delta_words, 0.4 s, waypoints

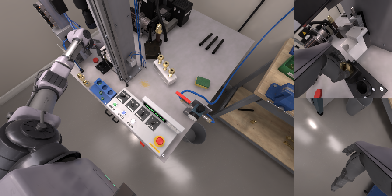R 221 1047 -438, -28 71 -64, 51 68 53, 96, tips 15 -12 123, 26 106 124, 5 106 125, -16 106 122, -40 102 103. L -294 693 607, 2 100 0, -83 1 -56, 26, tips 16 -25 124, 22 -65 125, 5 -66 125, -12 -43 56, -28 -40 51. Base. Head 40 68. Camera 1635, 0 93 37, 100 0 0

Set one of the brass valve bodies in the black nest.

R right 0t500500500i500500500m500500500r500500500l500500500 L up 1 tipaway 0 open 5t500503500i500496500m500496500r500501500l500500500 E499500
